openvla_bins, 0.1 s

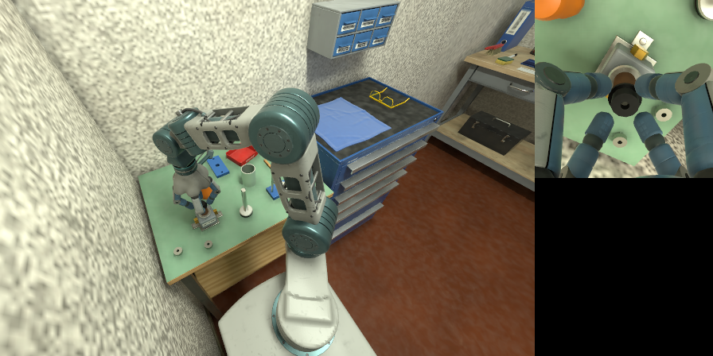R -217 80 701, 0 67 74, 32 70 -63, 37, tips 0 -28 157, 27 0 157, 0 28 157, -28 0 158. Base. Camera 1532, 0 -67 -74

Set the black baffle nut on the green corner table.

128 128 128 128 156 160 59 128 128 129 128 128 128 128 128 128 128 128 128 128 128 128
